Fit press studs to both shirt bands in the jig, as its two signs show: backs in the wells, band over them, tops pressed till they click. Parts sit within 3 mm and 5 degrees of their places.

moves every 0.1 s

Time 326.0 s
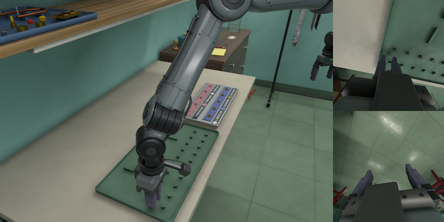C532 R713645565500600500597500524094e730599477 L494653368500600500536500593019e534522395

L500490501
L500492501
L500494500
hold
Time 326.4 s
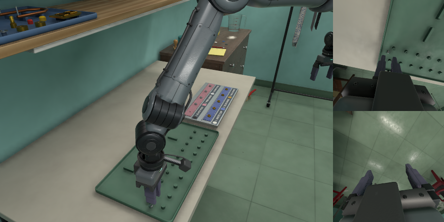C532 R713645565500600500597500524094e730599477 L494649369500600500536500593019e534519396

L500499500
hold
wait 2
L500508499
L499517498
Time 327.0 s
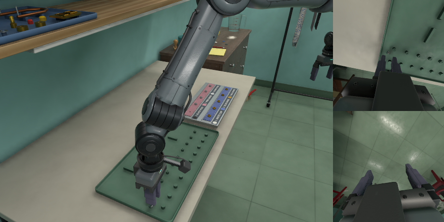C532 R712645565500600500597500524094e730599477 L494652368500600500536500593019e534520395

L500519498
L500516499500500501500
L500511500
L500507500
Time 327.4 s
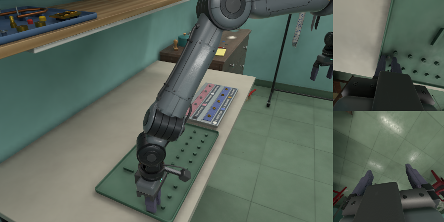C532 R713645565500600500597500524094e730599477 L494658368500600500536500593019e535527395

hold
hold
L500500500500500500489
hold
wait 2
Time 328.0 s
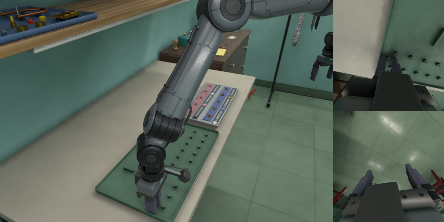C532 R713645565500600500597500524094e730599477 L494658368500600500536500593018e535528394

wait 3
L500500500500500500495
hold
hold
L500491500500500500504
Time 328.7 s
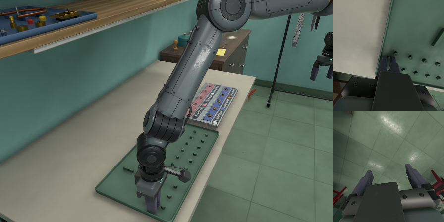C532 R713645565500600500597500524094e730599477 L494658368500600500536500593012e535527394

L500482500
L499480504500504500500
L500484510500508499500
L500491515500512499500
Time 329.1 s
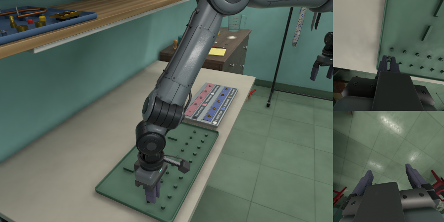C532 R713645565500600500597500524094e730599477 L494650371500600500544500590012e534519396

L500497518500516500500
L499500520500518500500
L500501520500518500500
L500500520500518500500
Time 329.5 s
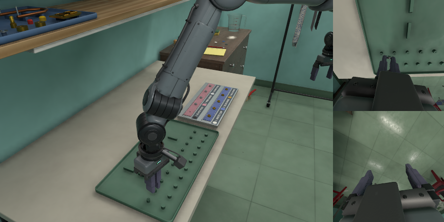C532 R713645565500600500597500524094e730599477 L494650380500600500566500575012e534516397

L500500520500518500500
L499500520500518500500
L499500520500518500500
L500500521500518500500
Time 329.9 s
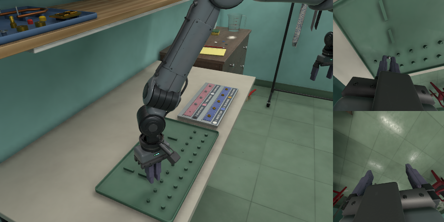C532 R713645565500600500597500524094e730599477 L493650389500600500585500553012e534515398

L500500521500518500500
L500500520500518500500
L500500520500517500500
L500500520500517500500
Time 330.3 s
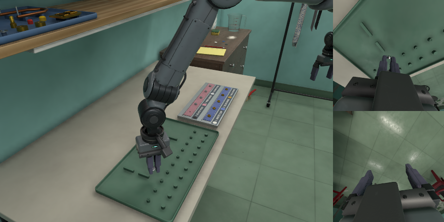C532 R713645565500600500597500524094e730599477 L493650398500600500596500528012e534514399

L499500520500518500500
L499500520500518500500
L500500520500518500500
L500500520500518500500
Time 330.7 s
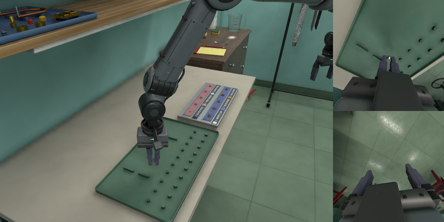C532 R713645565500600500597500524094e730599477 L493650407500600500600500500012e533515400

L500500520500518500500
L499500520500518500500
L499500521500518500500
L499500521500518500500
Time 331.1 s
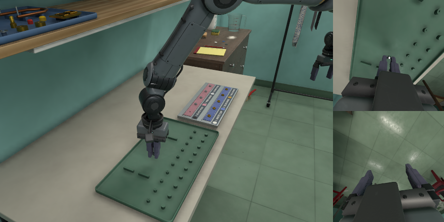C532 R713645565500600500597500524094e730599477 L492650416500600500596500473012e533516401

L500500520500518500500
L500501520500517500500
L500501520500517500500
L500502520500517500500
